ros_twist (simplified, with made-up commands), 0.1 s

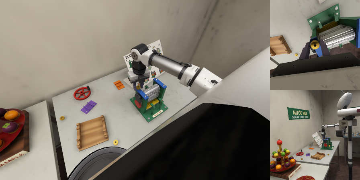R 575 -300 207, 1 0 -100, -18 -98 -1, 34. Base. Head -34 49. Camera 235 -44 665, 55 -37 -75, -56 -83 0

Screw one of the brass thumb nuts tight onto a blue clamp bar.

twist: {linear: {x: -0.002, y: -0.004, z: 0.003}, angular: {x: 0.01, y: 0.00, z: 2.18}}
gripper: {position: 0.034}
cmd_vel: {linear: {x: 0.000, y: 0.000}, angular: {z: 0.00}}
head: {pan: 0.00, tilt: 0.00}
